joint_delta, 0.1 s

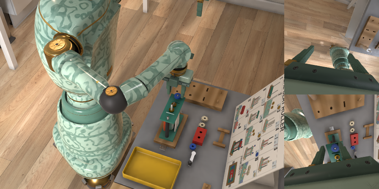R joints 106 32 -86 100 -126 118 -60, 511 -130 158, 1 -1 -100, 100 -2 1, 44. L joints 137 54 -107 101 153 -121 86, 490 295 270, 0 0 -100, 0 -100 0, 110. Torso joints 240. Base. Camera 769 -1088 1280, -25 61 -75, 93 37 -2

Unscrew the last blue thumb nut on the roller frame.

R492489516521490518521499 L504502500505502499504500 B500500500
